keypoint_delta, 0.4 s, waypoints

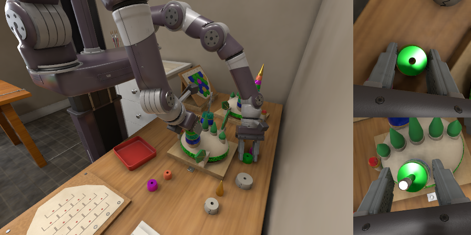R 42 319 467, 40 73 55, 79 3 -62, 55. L 267 471 469, -7 88 -46, -99 -1 14, 42. Base. Camera 1251, -1 51 86, 100 3 0

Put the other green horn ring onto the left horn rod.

R473463470499505495499504495 L481410533512494485493495494 B500500500
